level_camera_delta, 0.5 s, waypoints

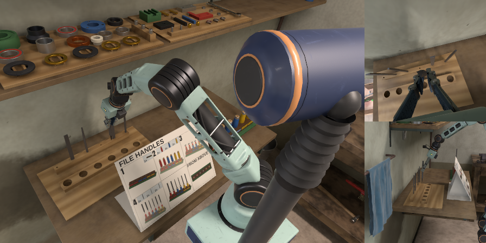R -248 744 819, -30 90 31, 72 0 70, 12. Base. Camera 942, 6 65 75, 100 -9 0

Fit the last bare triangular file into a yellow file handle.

R690466545500500500488 B500500500
